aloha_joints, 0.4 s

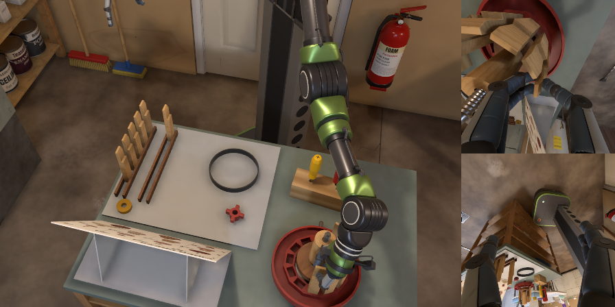R joints 40 0 114 36 -102 144, 389 -378 231, -19 25 -95, -96 -27 12, 126, tips 0 -75 146, 12 74 147, -12 74 147. L joints 68 42 43 26 -60 153, 382 794 178, 8 -23 -97, 72 69 -11, 7, tips 0 14 145, 12 -10 147, -12 -11 146. Torso joints 837. Base. Camera 802 1046 1233, -32 -51 -80, -85 52 0
[1.186, 0.740, 0.753, 0.460, -1.041, 2.666, 0.06, 0.000, 0.014, 0.145, 0.012, -0.010, 0.147, -0.012, -0.011, 0.146, 0.692, 0.001, 1.998, 0.636, -1.787, 2.507, 1.00, 0.000, -0.075, 0.146, 0.012, 0.074, 0.147, -0.012, 0.074, 0.147, 0.837, 0.000, 0.000, 0.000]

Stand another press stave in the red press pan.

[1.185, 0.744, 0.744, 0.460, -1.036, 2.665, 0.14, 0.000, 0.020, 0.146, 0.012, -0.017, 0.147, -0.012, -0.017, 0.146, 0.691, 0.001, 1.998, 0.635, -1.787, 2.508, 1.00, 0.000, -0.075, 0.146, 0.012, 0.074, 0.147, -0.012, 0.074, 0.147, 0.837, 0.000, 0.000, 0.000]
